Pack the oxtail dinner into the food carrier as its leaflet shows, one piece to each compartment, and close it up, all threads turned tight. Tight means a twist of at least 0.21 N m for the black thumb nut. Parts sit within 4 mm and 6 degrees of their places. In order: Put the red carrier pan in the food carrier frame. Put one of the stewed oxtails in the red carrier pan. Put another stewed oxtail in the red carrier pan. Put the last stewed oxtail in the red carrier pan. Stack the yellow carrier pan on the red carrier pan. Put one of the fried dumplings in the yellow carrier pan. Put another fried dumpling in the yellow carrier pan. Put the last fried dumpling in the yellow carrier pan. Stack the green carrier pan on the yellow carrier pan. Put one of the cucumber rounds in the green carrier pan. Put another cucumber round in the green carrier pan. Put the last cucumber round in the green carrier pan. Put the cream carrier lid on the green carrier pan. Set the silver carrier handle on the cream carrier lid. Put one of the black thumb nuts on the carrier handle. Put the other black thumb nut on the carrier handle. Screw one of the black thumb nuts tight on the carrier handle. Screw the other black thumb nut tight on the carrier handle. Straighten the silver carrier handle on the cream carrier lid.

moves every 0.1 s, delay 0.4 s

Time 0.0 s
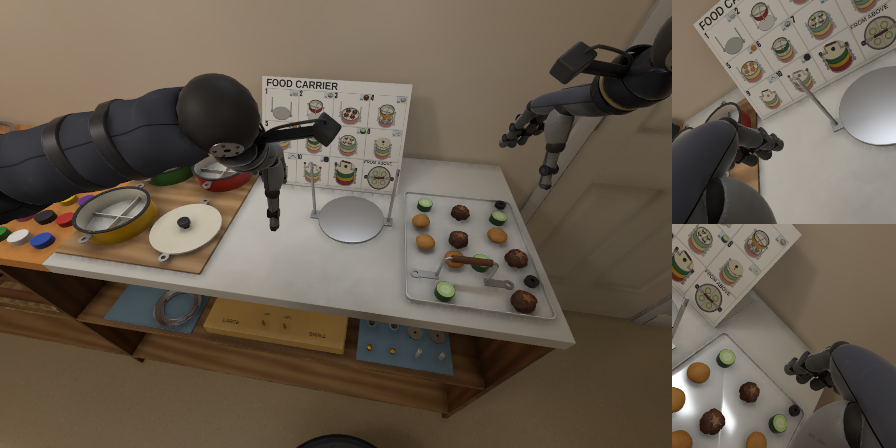C546 R581567348500600500495500600096t515488623i521606624m504606625r487607622l472604602e623507255 L478582342500600500505500400096t515512623i521394624m504394625r487393622l472396602e401551302 E497546

hold
B500500504
B500500513
B500500526
R498500500 L498500500 B500500539
R497500501 B500500550
B500500559
L498500500 B500500567
R499499500 B500500573
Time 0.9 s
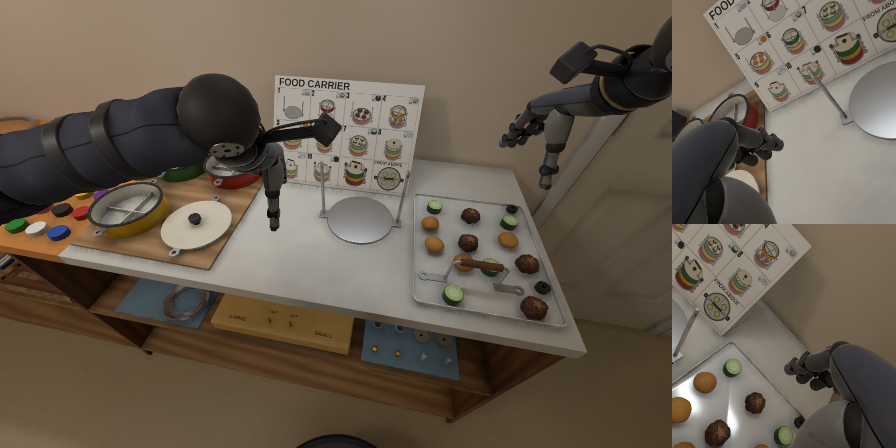C546 R581567348500600500495500600096t515488623i521606624m504606625r487607622l472604602e623507253 L478582342500600500505500400096t515512623i521394624m504394625r487393622l472396602e402551303 E497546

B500500576
B500500576
B500500575
B500500571
B500500565
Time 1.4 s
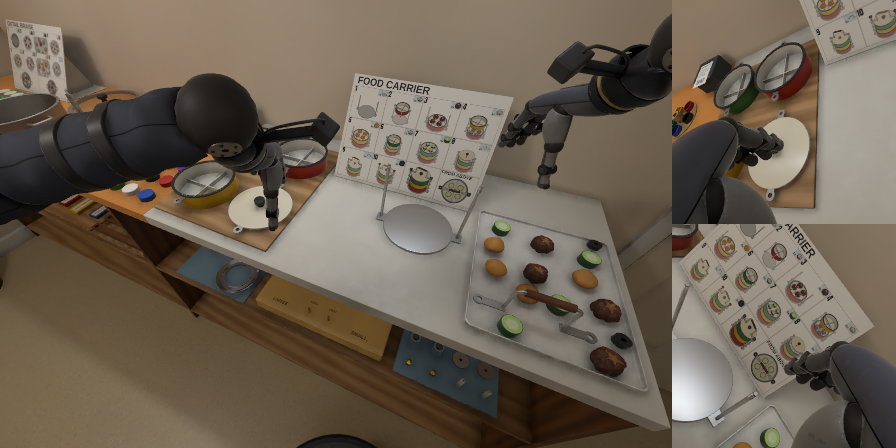C546 R580567349500600500495500600096t515488623i521606624m504606625r487607622l472604602e624507252 L477582342500600500505500400096t515512623i521394624m504394625r487393622l472396602e403551304 E497546

B500500557
R501500499 B500500548
B500500536
B500500524
R502500499 L502500499 B500500511
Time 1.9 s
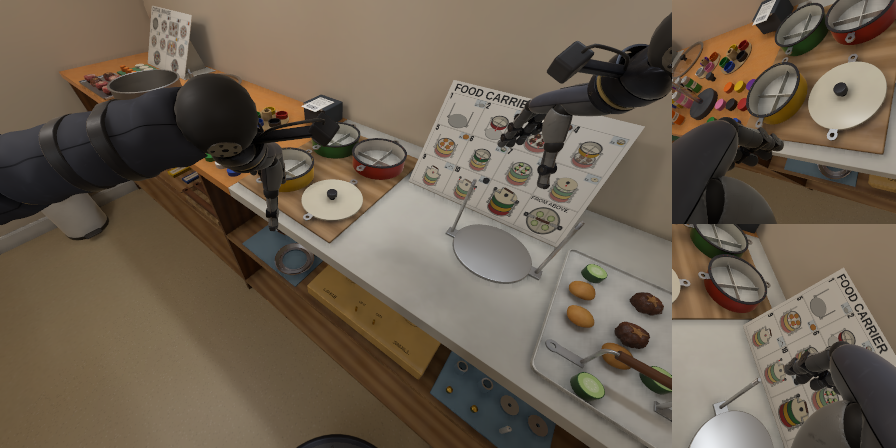C546 R581567349500600500495500600096t515488623i521606624m504606625r487607622l472604602e624507253 L477582342500600500505500400096t515512623i521394624m504394625r487393622l472396602e403551304 E497546

L503500500 B507500502
R502500499 B521500499
B536500499
B547500499
L498503506 B552500500
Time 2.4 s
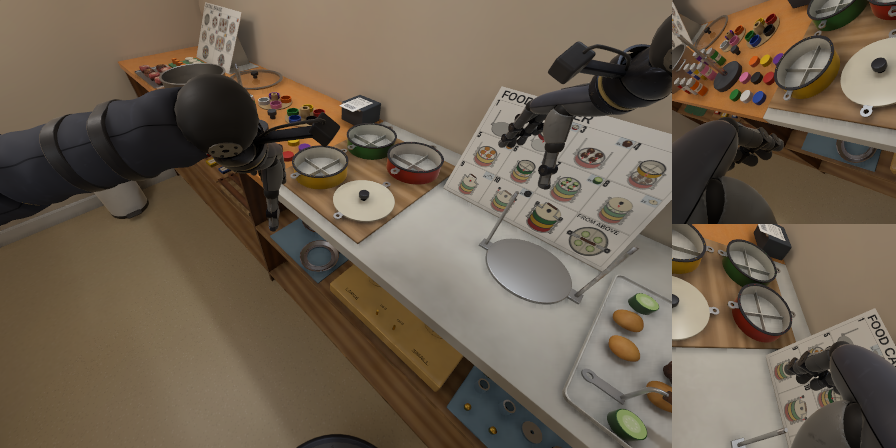C546 R581567348500600500495500600096t515488623i521606624m504606625r487607622l472604602e623507255 L478582341500600500505500400096t515512623i521394624m504394625r487393622l472396602e401551302 E497546

B551500500
B543500500
B529500499
hold
B502500495
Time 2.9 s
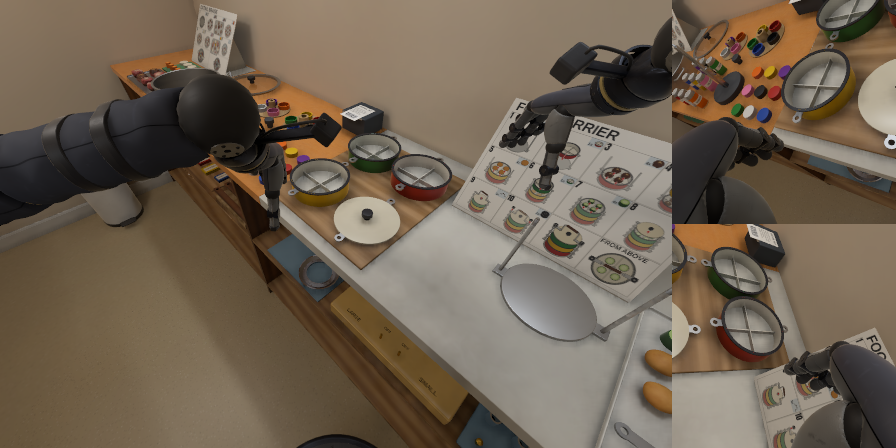C546 R581567348500600500495500600096t515488623i521606624m504606625r487607622l472604602e623507251 L478582341500600500505500400096t515512623i521394624m504394625r487393622l472396602e401551298 E497546

B499500488
B500500477
L502501502 B500500468
R502502502 B500500459
B500500452
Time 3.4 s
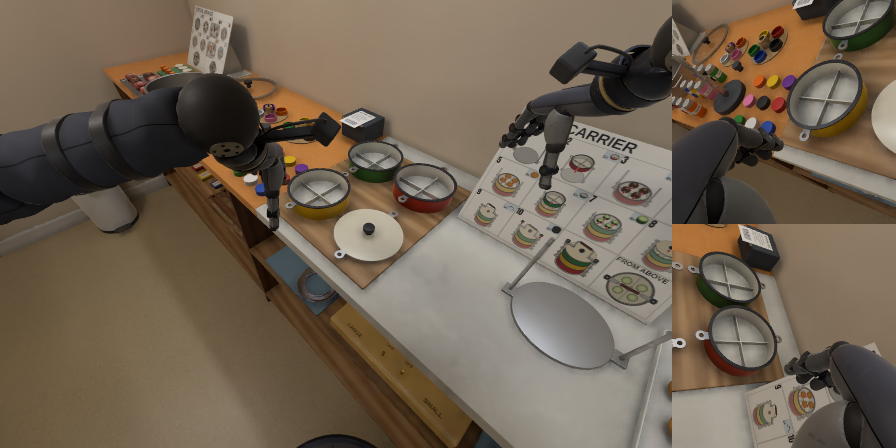C546 R581567348500600500495500600096t515488623i521606624m504606625r487607622l472604602e623507256 L478582342500600500505500400096t515512623i521394624m504394625r487393622l472396602e401551302 E497546

B500500444
B500500438
R501500500 L501500500 B500500432
B500500427
R501500500 B500500423
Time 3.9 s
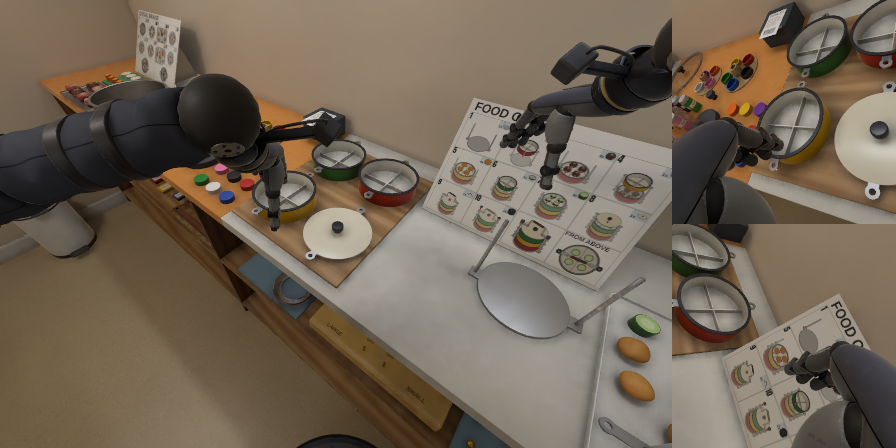C546 R581567348500600500495500600096t515488623i521606624m504606625r487607622l472604602e623507255 L478582341500600500505500400096t515512623i521394624m504394625r487393622l472396602e401551302 E497546

B500500421
L500499499 B500500419
B500500418
B500500418
B500500420
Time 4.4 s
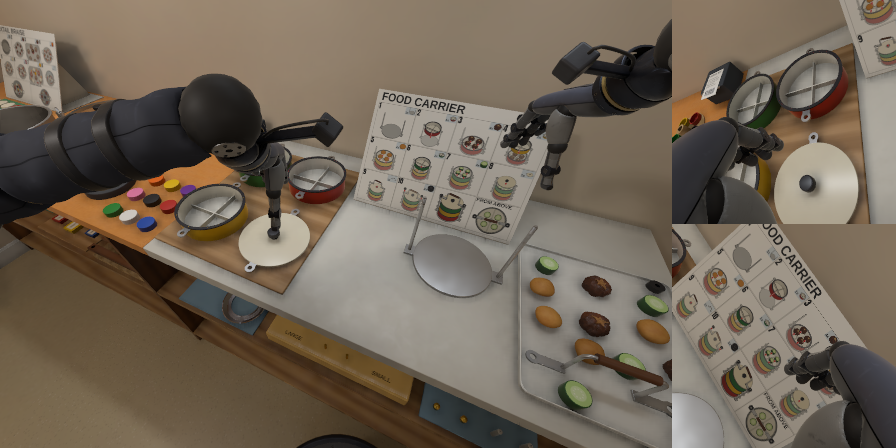C546 R582567348500600500495500600096t515488623i521606624m504606625r487607622l472604602e622508258 L478582341500600500505500400096t515512623i521394624m504394625r487393622l472396602e399551299 E497546

B500500423
B500500427
B500500432
B500500437
B500500443
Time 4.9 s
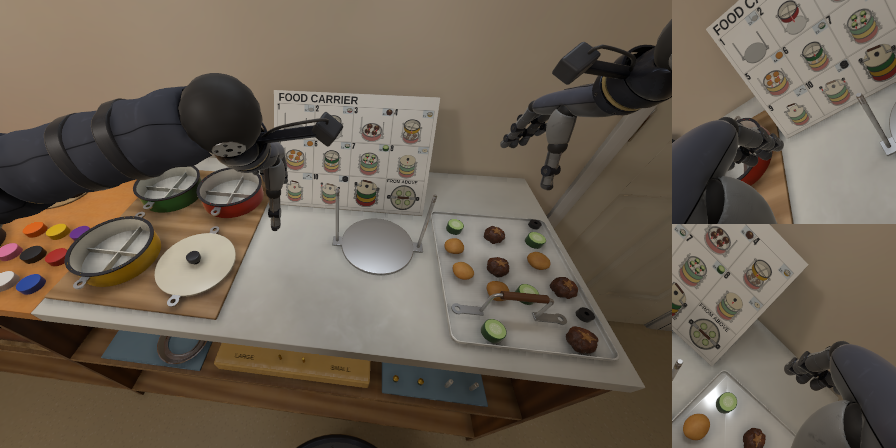C546 R581567348500600500495500600096t515488623i521606624m504606625r487607622l472604602e622508258 L478582342500600500505500400096t515512623i521394624m504394625r487393622l472396602e399551299 E497546

B500500451
R499500500 B500500459
B500500468
R498499500 L498500500 B500500477
B500500486
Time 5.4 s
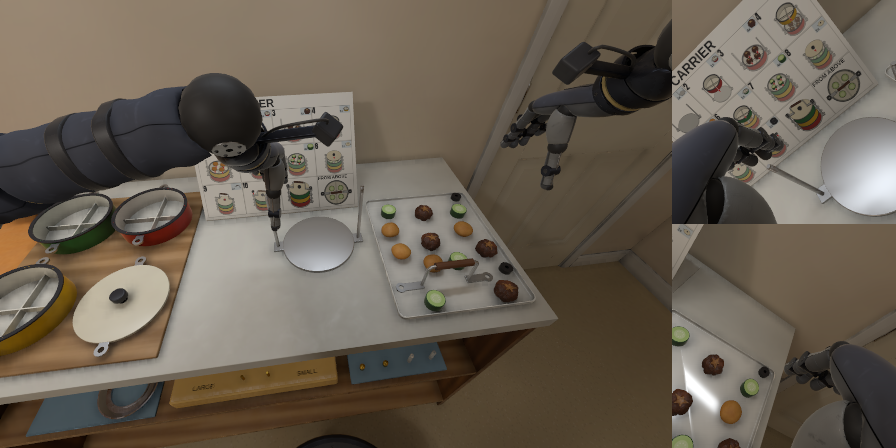C546 R581567348500600500495500600096t515488623i521606624m504606625r487607622l472604602e623508257 L478582342500600500505500400096t515512623i521394624m504394625r487393622l472396602e400551300 E497546

R498500501 L498500499
hold
L499500500
hold
hold
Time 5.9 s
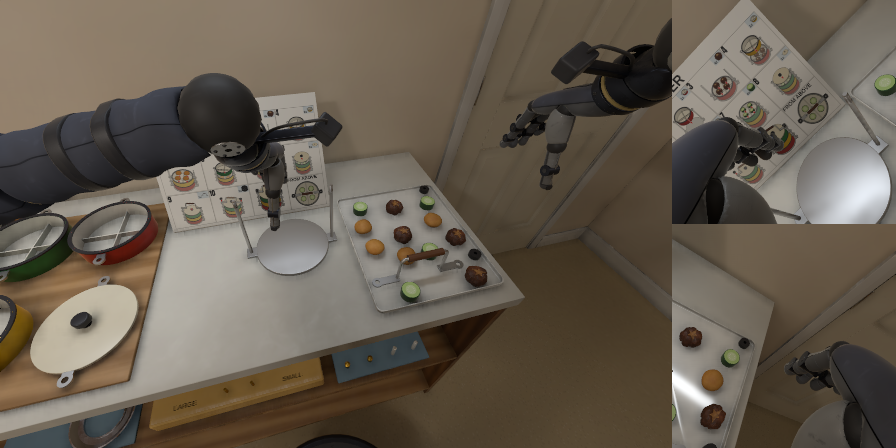C546 R581567348500600500495500600096t515488623i521606624m504606625r487607622l472604602e623508255 L478582342500600500505500400096t515512623i521394624m504394625r487393622l472396602e401551302 E497546

hold
E510501
E531504
E553506
E562507
E548505
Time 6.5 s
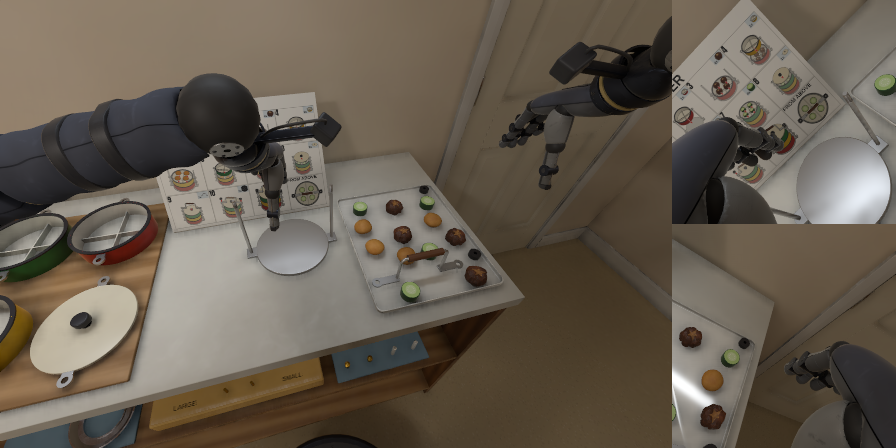C546 R581567348500600500495500600096t515488623i521606624m504606625r487607622l472604602e623507255 L478582342500600500505500400096t515512623i521394624m504394625r487393622l472396602e401551302 E497546

hold
hold
hold
hold
hold
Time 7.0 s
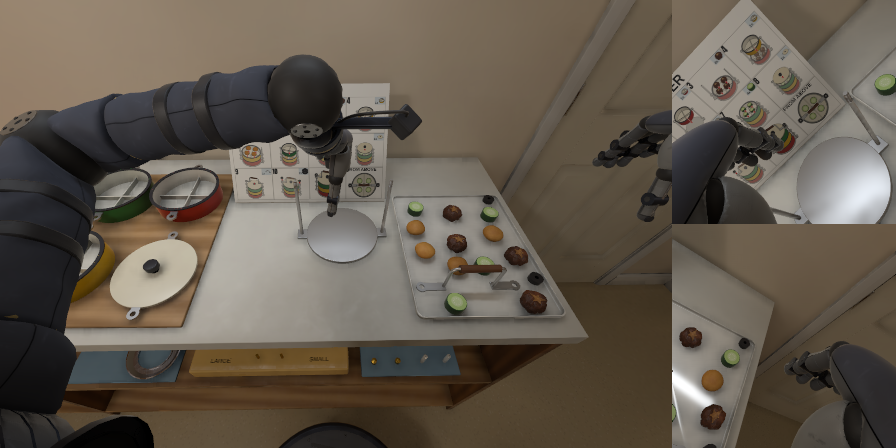C547 R607566326500600500519500598096t515488623i521606624m504606625r487607622l472604602e625507225 L506581344500600500481500402096t515512623i521394624m504394625r487393622l472396602e422550325 E511548

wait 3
L500500500500500499500
L499500500499500498500
L498500501498500498500e497510500
Re500500500 L498500501497501497500e496514499
L497501502497501495500e493514498
L495501503497500495500e492518497
L494499504496500494500e491519496
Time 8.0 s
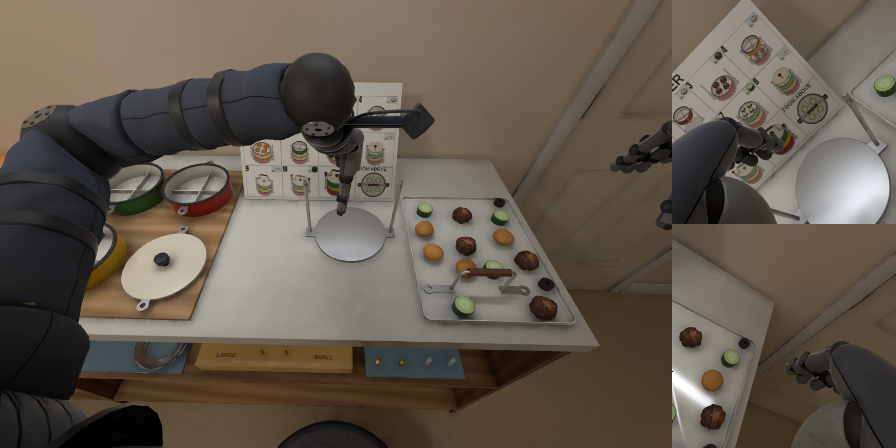C547 R610566323500600500522500598096t515488623i521606624m504606625r487607622l472604602e625507222 L508581344501600499479500402096t515512623i521394624m504394625r487393622l472396602e423551326 E512548

L492501505496500493500e491524495
L489502507496499492500e489525493
L486502509496499492500e488525491
L482501510496498492500e484526488
L478504510496497492500e484528486
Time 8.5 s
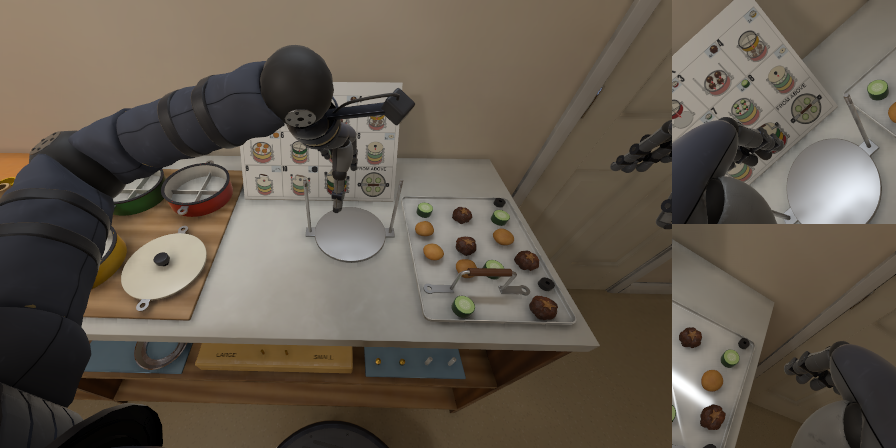C547 R610567323500600500522500598096t515488623i521606624m504606625r487607622l472604602e625507222 L506582345509599493478495403096t515512623i521394624m504394625r487393622l472396602e420560325 E512548

L473505512497496492500e484527484
L469506513498496493500e481527481
L464507514498495493500e480527478
L459508514498494494500e479526475
L454509513499493495500e479523473
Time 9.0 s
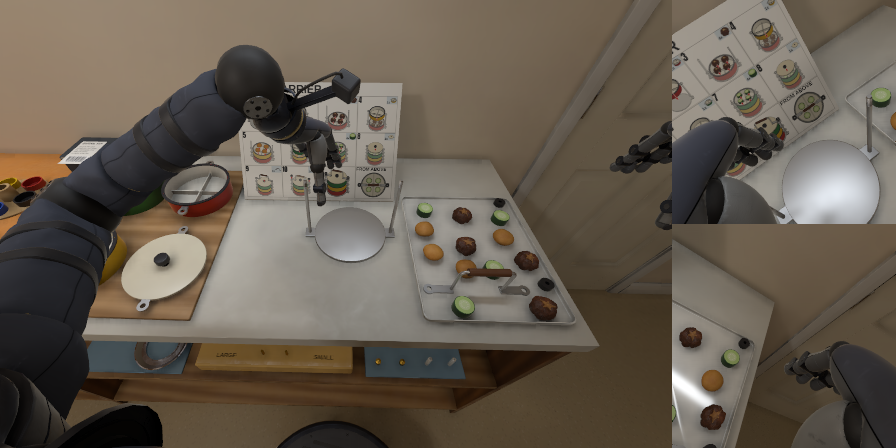C547 R610566323500600500522500598096t515488623i521606624m504606625r487607622l472604602e625507222 L499582350525596486479491403096t515512623i521394624m504394625r487393622l472396602e412574320 E512548

L450509511500492496500e478520470
L446510509501492498500e477517468
L442510507502492499500e477513467
L440509504502491501500e477510466
L440508500502491503500e478506466
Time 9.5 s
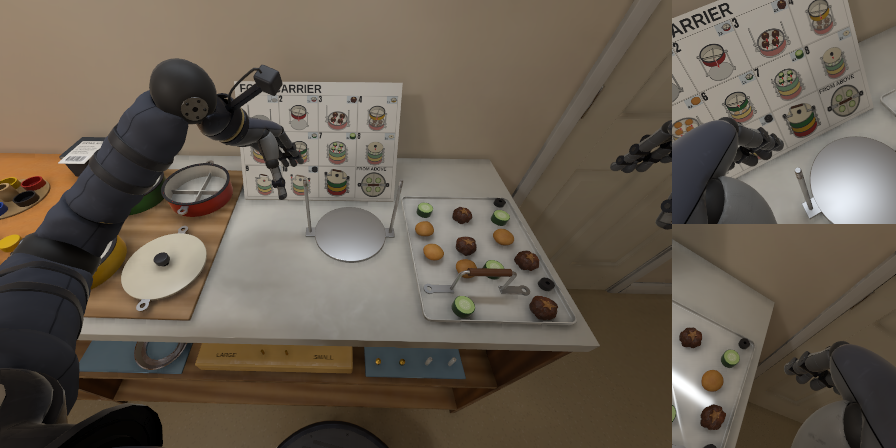C547 R610566323500600500522500598096t515488623i521606624m504606625r487607622l472604602e625507222 L479586358538592486488490401096t515512623i521394624m504394625r487393622l472396602e401587307 E512548

L440507497501491504500e479501466
L442506494500492504500e480498467
L446505492500493505500e481494469
L450504490500494506500e482491470
L454501488499494507500e483488472
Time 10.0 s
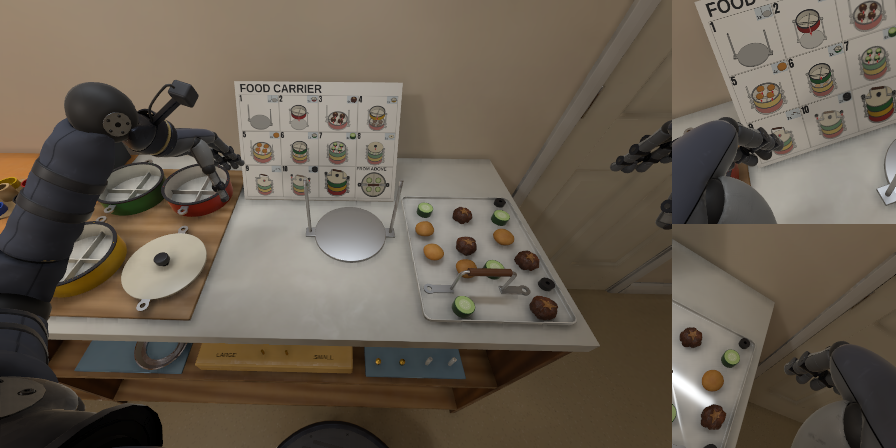C547 R610566323500600500522500598096t515488623i521606624m504606625r487607622l472604602e625507222 L448591361540591495504493400096t515512623i521394624m504394625r487393622l472396602e388594289 E512548

L459499487499495507500e484485475
L463498488499496506500e485483477
L467496490499497506500e487481480
L471493491499498507500e488479483
L476491492499499507500e490479486
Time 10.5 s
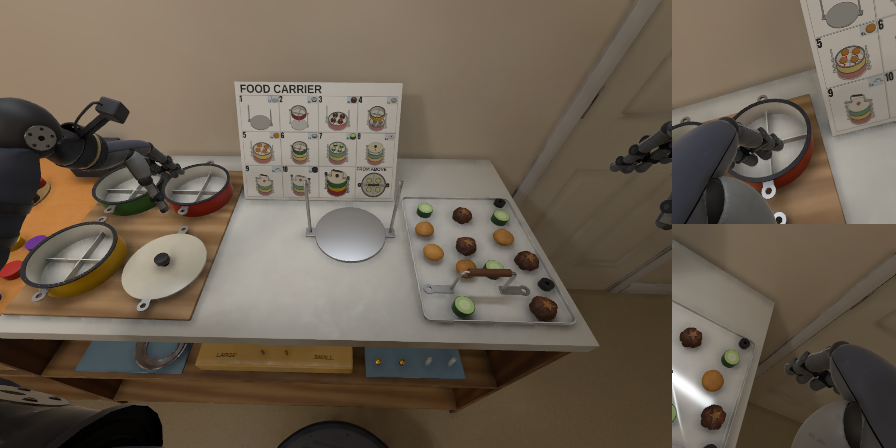C547 R610566323500600500522500598096t515488623i521606624m504606625r487607622l472604602e625507222 L418594357532595500518494402096t515512623i521394624m504394625r487393622l472396602e378591272 E512548

L480489493499500507500e491479489
L483488495500500507500e492479490
L487489496500501506500e494481493
L490489498500502506500e495482495
L492489499500502506500e496483498
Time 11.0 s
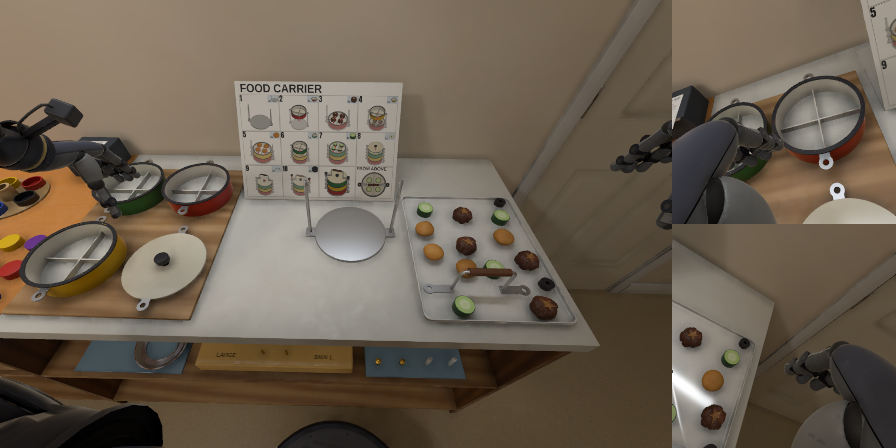C547 R610566323500600500522500598096t515488623i521606624m504606625r487607622l472604602e625507222 L401591352521598501523496403096t515512623i521394624m504394625r487393622l472396602e371582261 E512548

L495490500500502505500e497484500
L497491501500503504500e498486501
L499491501500503504500e498487501
L500492501500502503500e499488503
L501494502500502503500e499490502
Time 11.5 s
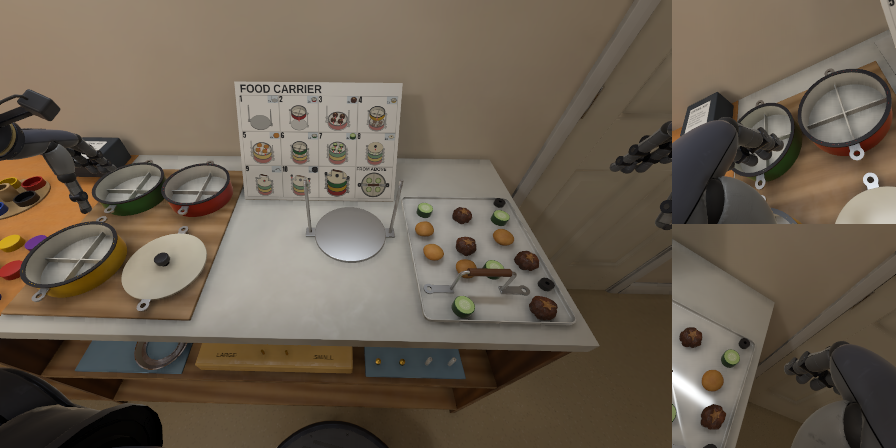C547 R610566323500600500522500598096t515488623i521606624m504606625r487607622l472604602e625507222 L393585350509600500521499402096t515512623i521394624m504394625r487393622l472396602e368572258 E512548

L501495502500502502500e499491501
L501496502500502502500
L501496501500502502500
L501497501
hold
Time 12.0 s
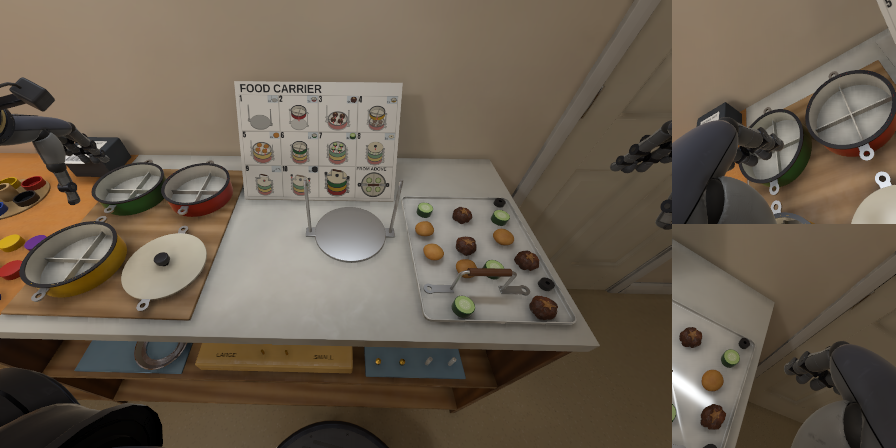C547 R610566323500600500522500598096t515488623i521606624m504606625r487607622l472604602e625507222 L392580351503600500517500401096t515512623i521394624m504394625r487393622l472396602e367565258 E512548

hold
hold
R501500499
R504500498500501500500
R508499496501503501500
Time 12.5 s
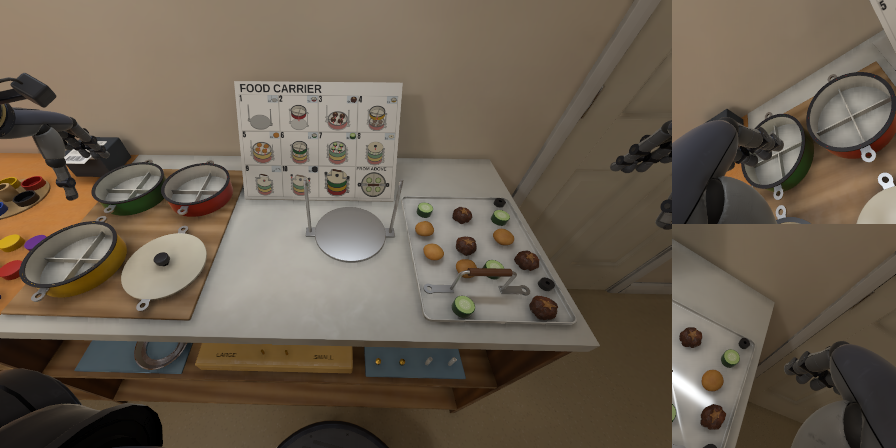C547 R610566323500600500522500598096t515488623i521606624m504606625r487607622l472604602e625507222 L393579351500600500514500401096t515512623i521394624m504394625r487393622l472396602e367563259 E512548

R514499493501504501500
R518500490501505501500
R522501487501507502500
R524502486501508503500
R525505485501508504500
R524508484501508505500e512528480
